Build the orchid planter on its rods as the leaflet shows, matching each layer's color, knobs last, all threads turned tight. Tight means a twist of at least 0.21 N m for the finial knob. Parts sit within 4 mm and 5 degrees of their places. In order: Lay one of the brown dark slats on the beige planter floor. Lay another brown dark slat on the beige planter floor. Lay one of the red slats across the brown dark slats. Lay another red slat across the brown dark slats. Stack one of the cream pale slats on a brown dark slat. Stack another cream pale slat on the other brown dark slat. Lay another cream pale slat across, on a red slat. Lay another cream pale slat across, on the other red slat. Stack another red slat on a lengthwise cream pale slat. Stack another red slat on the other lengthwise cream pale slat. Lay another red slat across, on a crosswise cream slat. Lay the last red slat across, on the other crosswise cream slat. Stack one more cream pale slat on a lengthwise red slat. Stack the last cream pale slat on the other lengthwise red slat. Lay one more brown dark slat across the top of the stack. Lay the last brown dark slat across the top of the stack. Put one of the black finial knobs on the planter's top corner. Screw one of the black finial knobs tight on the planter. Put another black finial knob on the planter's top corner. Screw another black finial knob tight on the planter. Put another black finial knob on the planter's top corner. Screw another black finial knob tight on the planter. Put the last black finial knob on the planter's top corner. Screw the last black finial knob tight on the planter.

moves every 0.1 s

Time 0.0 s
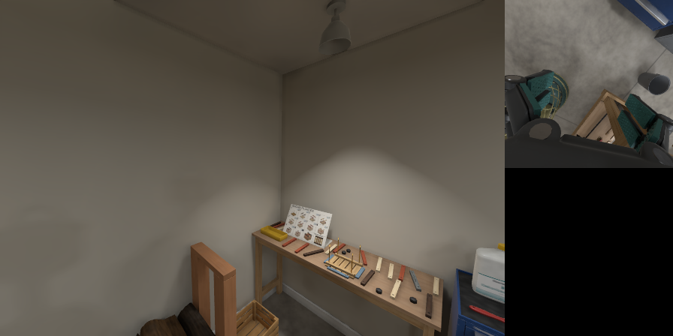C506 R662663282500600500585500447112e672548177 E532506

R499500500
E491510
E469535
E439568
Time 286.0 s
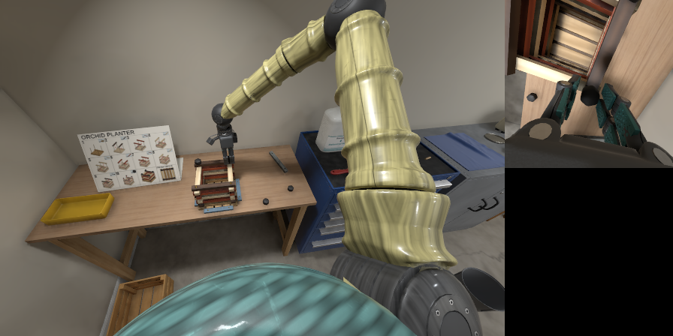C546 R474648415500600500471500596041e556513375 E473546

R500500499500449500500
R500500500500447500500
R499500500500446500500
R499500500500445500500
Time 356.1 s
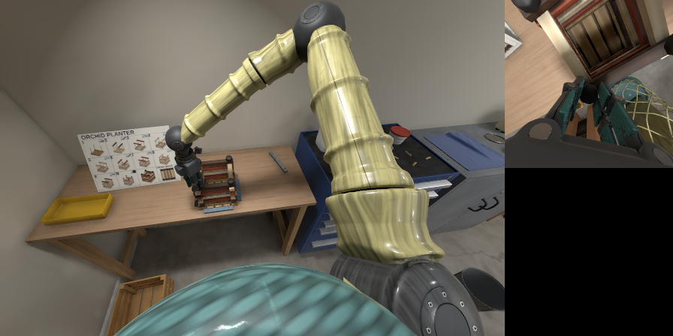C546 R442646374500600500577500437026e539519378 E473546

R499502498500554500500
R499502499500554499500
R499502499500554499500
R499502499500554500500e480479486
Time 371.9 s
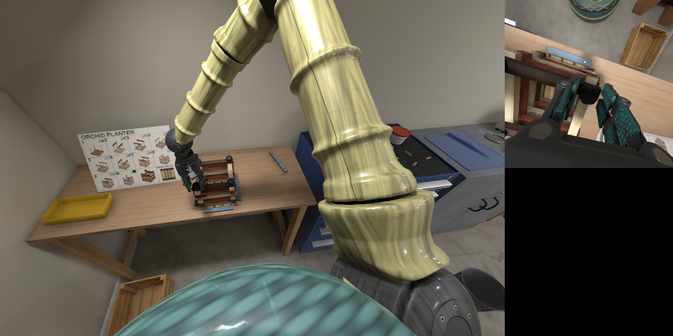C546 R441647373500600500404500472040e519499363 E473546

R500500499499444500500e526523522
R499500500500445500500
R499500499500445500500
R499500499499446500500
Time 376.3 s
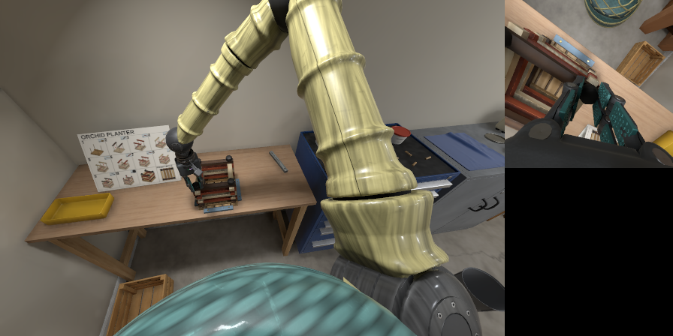C546 R441647374499600500407499465026e523501365 E473546

R500502499500540499500e476484483
R500502499500534499500
R500502499500531499500
R500502499500527499500
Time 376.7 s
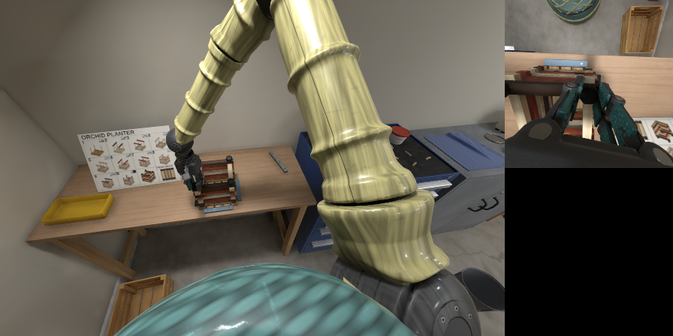C546 R441647373499600500401499511026e515496359 E473546

R500502499500519499500
R500502499500513499500
R500502499500512499500
R500502499500511499500
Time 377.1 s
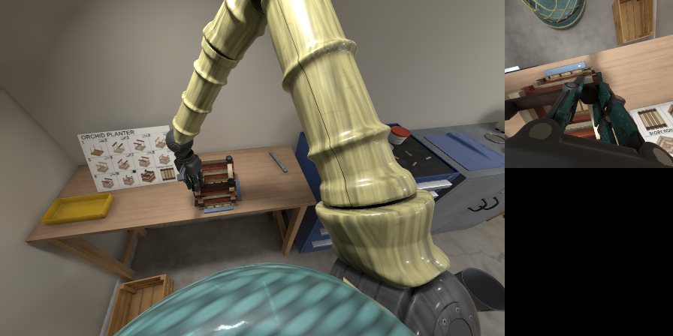C546 R441647373500600500407500538026e511494356 E473546

R500500500500499500500
hold
hold
R500500500500498500500
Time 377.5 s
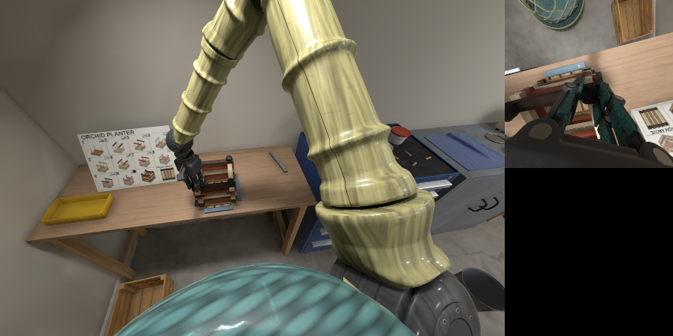C546 R441647373500600500407500538026e511493356 E473546

hold
hold
R500500500500500500500
R500500500500503500500
R500500500500505500500
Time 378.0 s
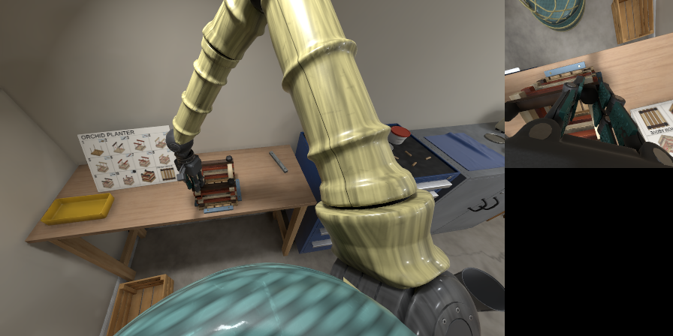C546 R441647373500600500407500538026e512494356 E473546

R500500500500506500500
hold
hold
hold
hold
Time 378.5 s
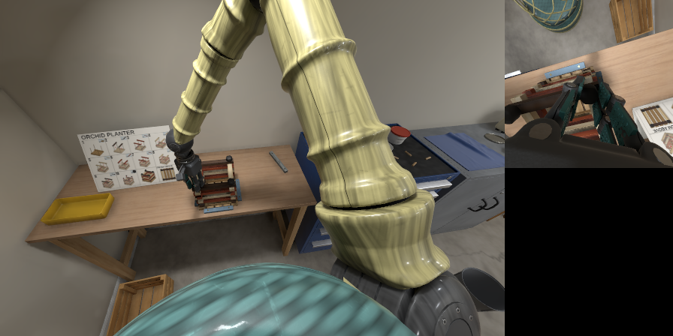C546 R441647373500600500409500541026e511493356 E473546

hold
R500500500500502500516
hold
hold
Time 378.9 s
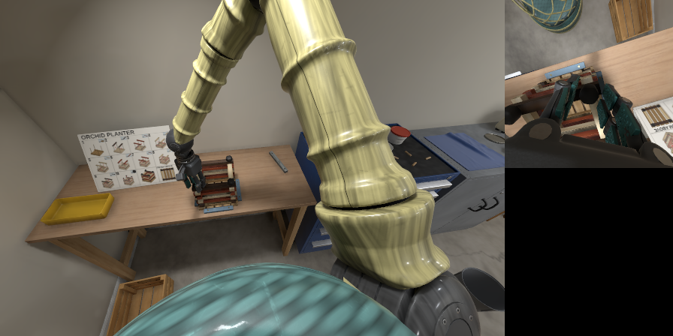C546 R441647373499600500409500542042e511493356 E473546

hold
R499497499
R499493499
R500486501
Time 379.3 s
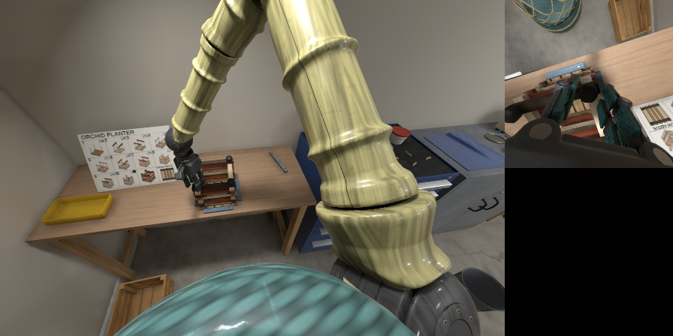C546 R441645373499600500410500543043e511492355 E473546

R500477505
R498476516500503500500
R494486536500507500500
R491497552500511500500
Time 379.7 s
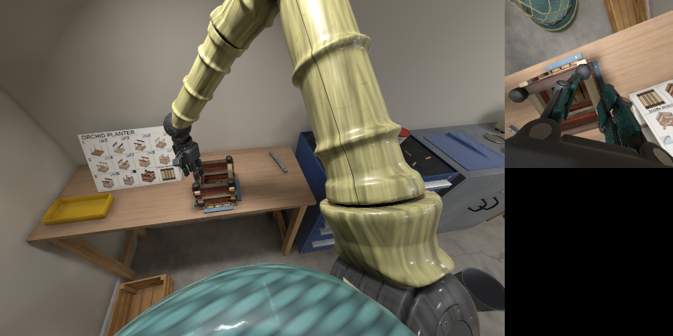C546 R440637385499600500413499549042e517491357 E473546

R490502559500513499500
R491501555500512499500e495520514
R493499547501511500500e494517511
R495502535501508500500e495515509
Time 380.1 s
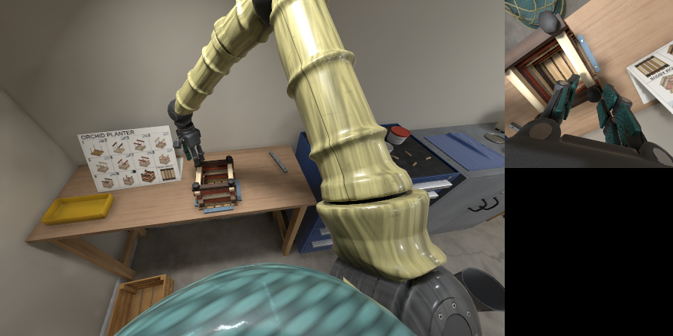C546 R437638407500600499423501564042e516501363 E473546

R497511521501504500500e494514507
R498517510
R499517503
R499513500
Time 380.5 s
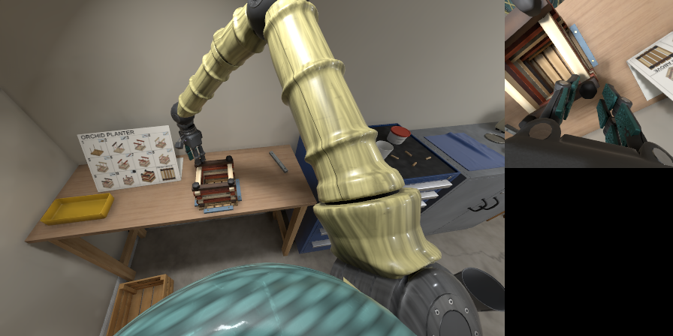C546 R436644411501600500424501565043e514506366 E473546

R500511498
R500509499
hold
hold
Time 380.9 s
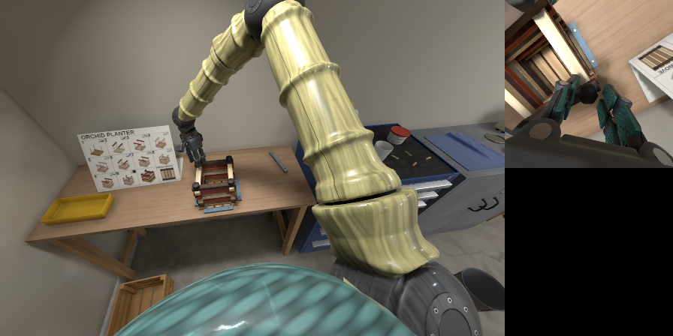C546 R436648411501600500424500565043e513508367 E473546

hold
hold
hold
hold
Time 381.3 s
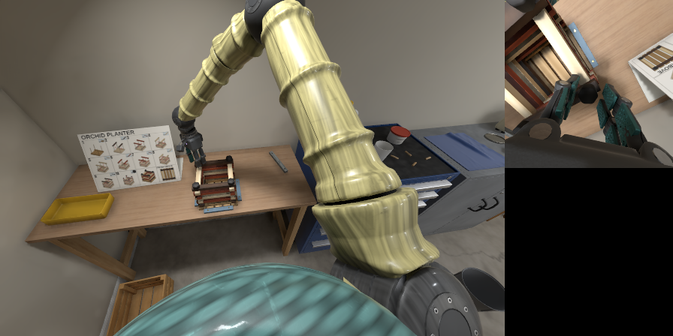C546 R436647411500600500424500565042e513508367 E473546

hold
hold
R500499499500500500491
R501500498500500500460
R501500498500500500460
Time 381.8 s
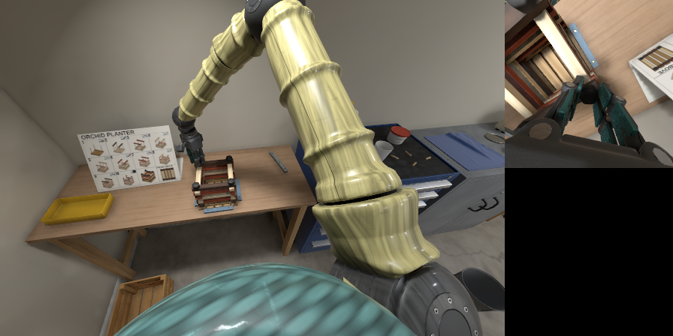C546 R437647410500600500424500565027e513508367 E473546

R500500499500500500471
hold
R500500499500501500500
R500500499500505500500
R500500499500510500500
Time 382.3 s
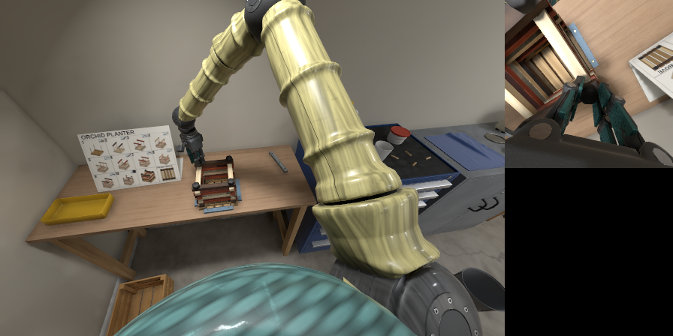C546 R437647410500600500425500566026e513508366 E473546

R500500499500513500500
R500500499500512500500e499499499
R500500499500509500500
hold
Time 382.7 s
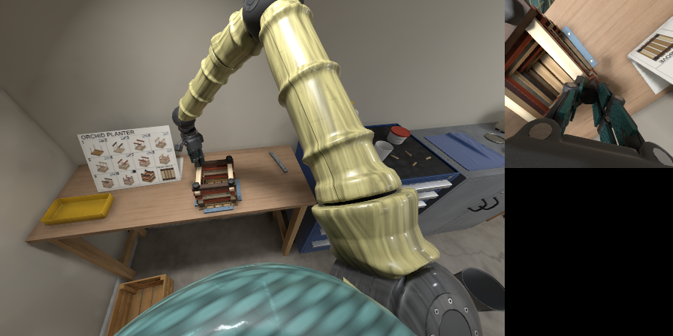C546 R437647410500600500435500576026e512507366 E473546

hold
hold
hold
R500500499500502500517
hold
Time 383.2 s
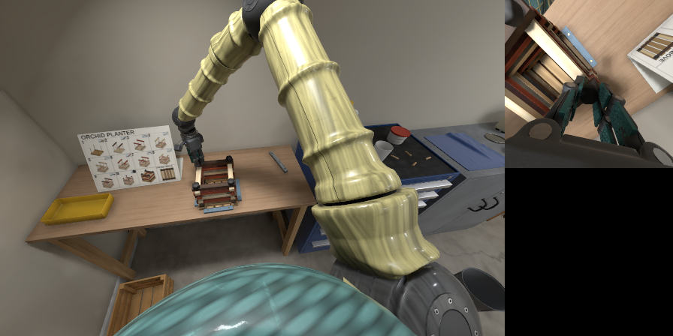C546 R437647410500600500436500577033e512507366 E473546

hold
hold
R500497500
R500492500
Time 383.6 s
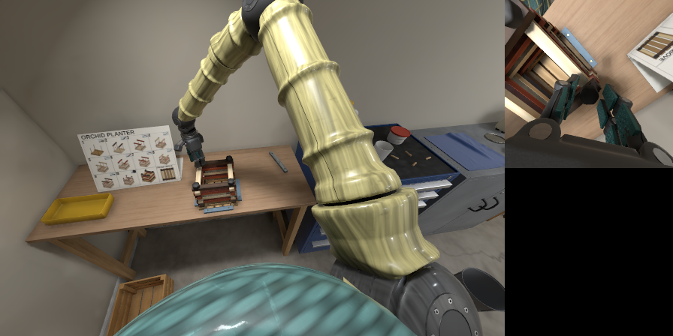C546 R437647410500600500437500578043e512507366 E473546

R502485500
R506477500
R519477503500506500500
R538487505500515500500e532486500
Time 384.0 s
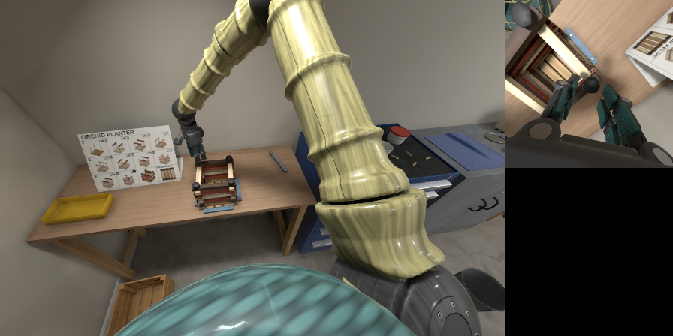C546 R440639411500600501440500580043e517501364 E473546

R553496507500521500500e542490504
R559500508499524500500e540488500
R555500508499523500500
R546499506500519500500
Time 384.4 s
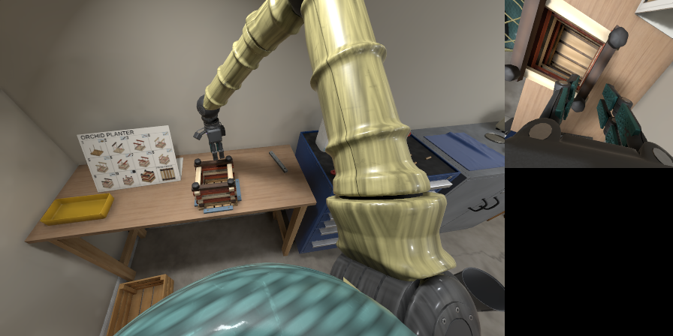C546 R463638414500600500469500595043e532496363 E473546

R532503504500513500500
R519511502500507499500
R509517502
R502517501
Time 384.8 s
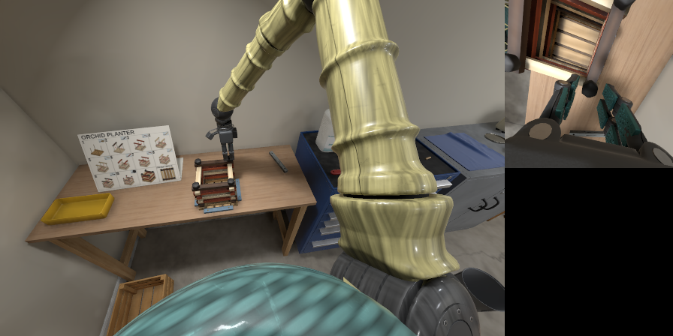C546 R474642415500600500481500598043e537496364 E473546

R499514499
R499511498
R500507499
R500503500
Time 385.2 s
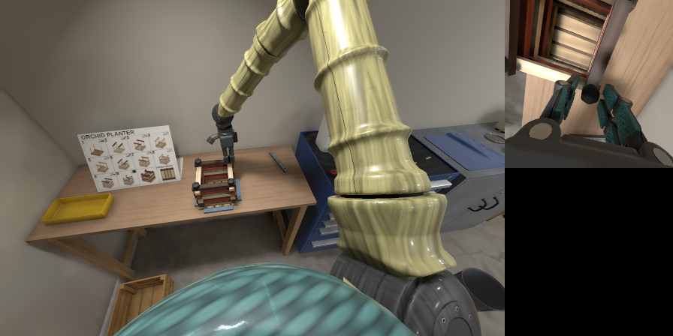C546 R474647415500600500481500598043e535499366 E473546

hold
hold
hold
hold
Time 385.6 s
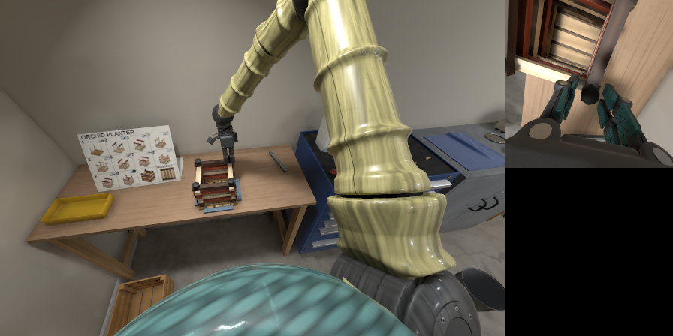C546 R474648415500600500481500598043e535499366 E473546

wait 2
R499500500500500500491
R499500500500500500460
R499500500500500500460
hold
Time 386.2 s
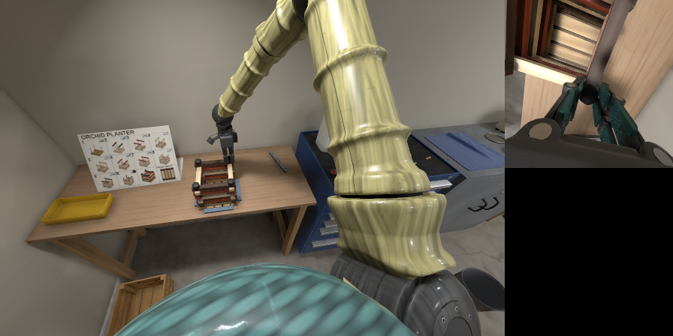C546 R474648415500600500481500598027e535499366 E473546

hold
R499500499500501500500
R499500499500505500500
R499500499500510500500
R499500500500513500500
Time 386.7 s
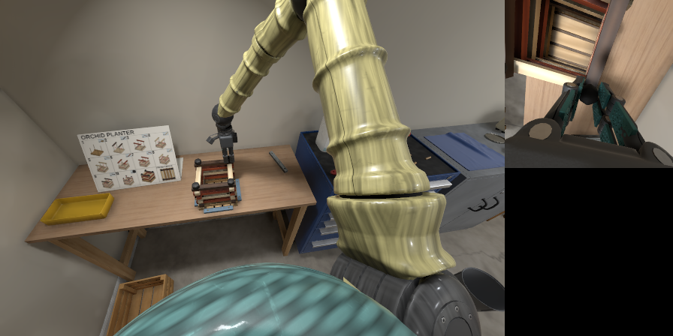C546 R473648415500600500486500599027e533498365 E473546

R499500500500513500500
R499499499500509500500
hold
hold
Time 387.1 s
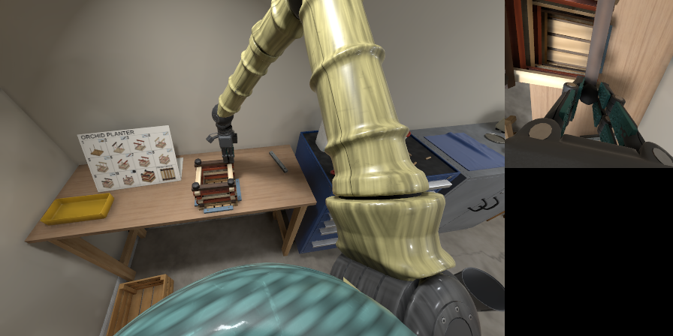C546 R474648415501600500498500600026e532498365 E473546

R499499500
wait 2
R499499500500507501500
R499499500500513501500
R499499500501515500500
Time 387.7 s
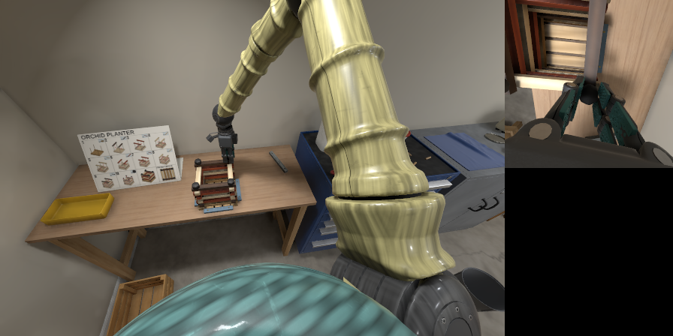C546 R473648415500600500508500600026e531497364 E473546

R499499500501515500500
R499499500500510500500
hold
hold
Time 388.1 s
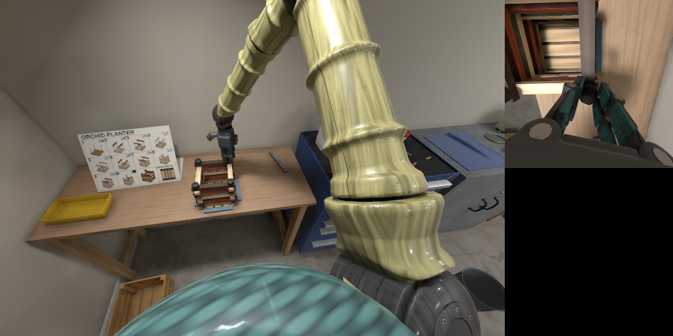C546 R473648415500600500518500598026e529496363 E473546

hold
hold
R499499500500502500522
hold
hold
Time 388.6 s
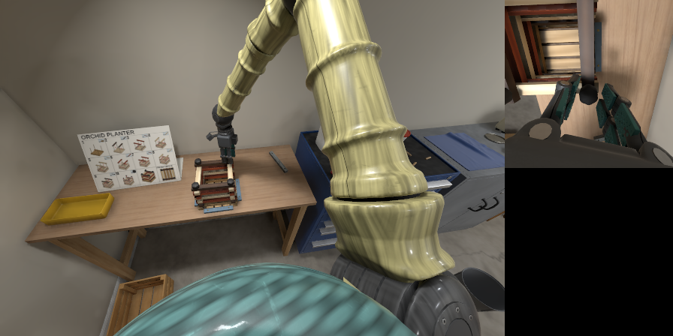C546 R473647415500600500519500598048e528496363 E473546

hold
R500498500
R500494500
R500487499
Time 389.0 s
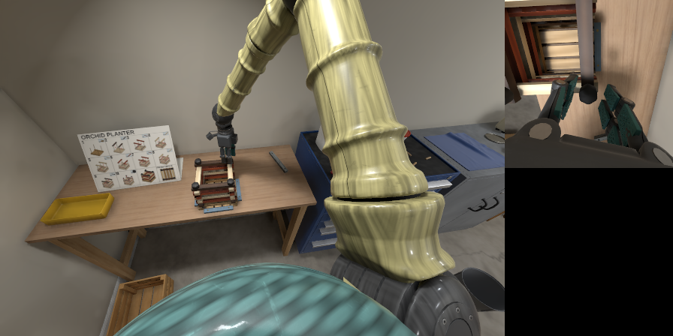C546 R473647415500600500520500598048e529496363 E473546

R501478498
R504473494500494500500
R508474488500485500500
R513479484500476499500
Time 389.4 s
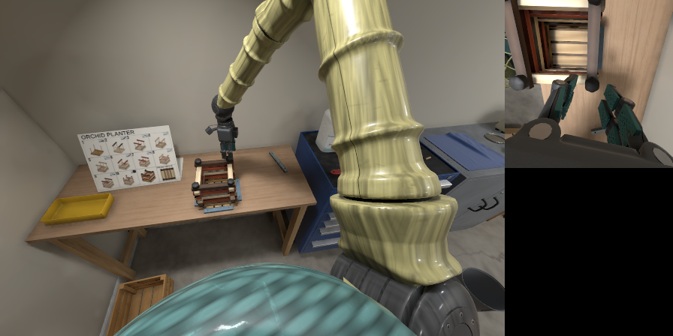C546 R475637414500600500513500599048e535489359 E473546

R514483482500468499500e531489494
R514486481500463500500e535493496
R514487480499462500500
R514487480499462500500
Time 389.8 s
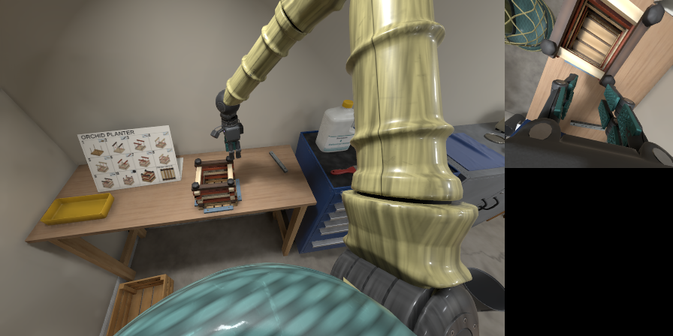C546 R482630404500600500458500591048e551486356 E473546

R514487481499463500500
R514487481499463500500
R514487480500462499500
R514486480500462500500
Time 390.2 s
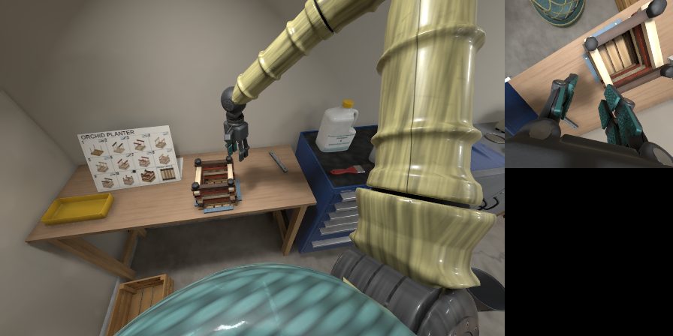C546 R488624396500600501415500553048e568486355 E473546

R514487480499463500500
R514487482499464500500e535506495
R513488483499465499500e532506495
R511489483500469499500e529507496
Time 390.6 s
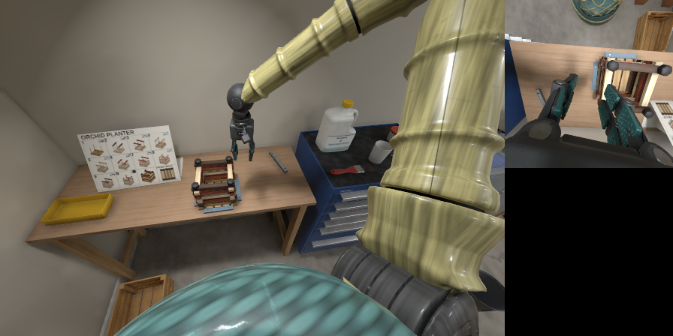C546 R494618388500600500400500501048e584489353 E473546

R509491486500474500500e525507496
R507494490499481500500
R504496494499488500500
R501497497500494499500
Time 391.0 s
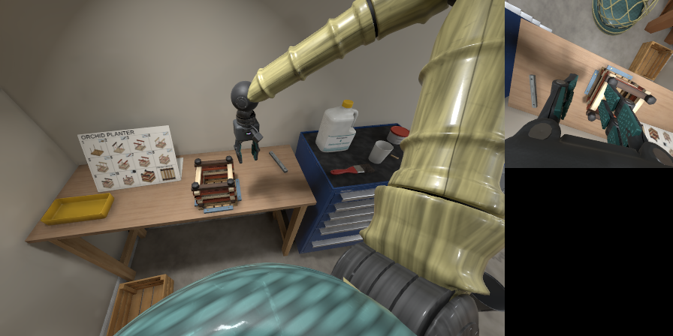C546 R497615384499600500404500471048e592492351 E473546

hold
hold
R500500500500500500500
hold
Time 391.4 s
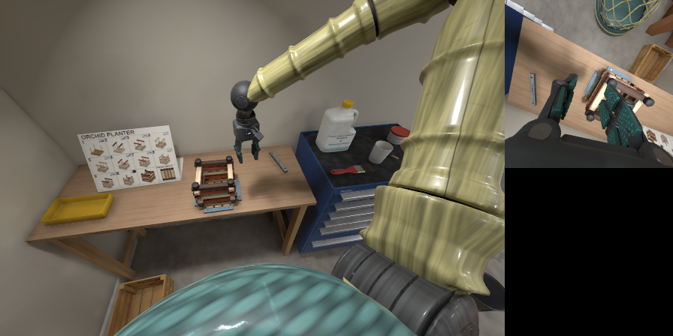C546 R497615383500600500405500469048e592491351 E473546

hold
hold
hold
hold
